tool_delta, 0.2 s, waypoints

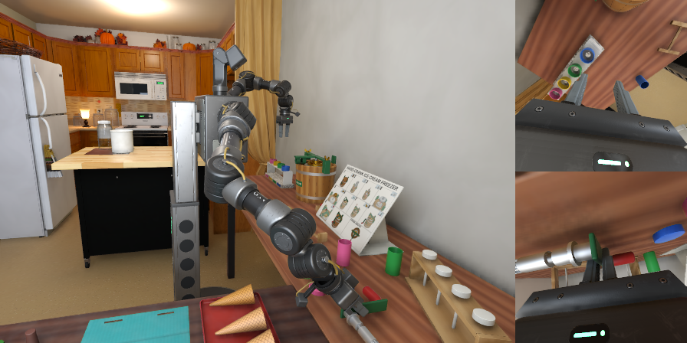R 266 481 628, 68 71 19, -26 0 97, 7. L 168 177 1821, 0 100 0, -69 0 -72, 48. Base. Camera 519, 1 22 98, 100 -3 0

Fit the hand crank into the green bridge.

R495500494500500500494 L500500500 B500500500
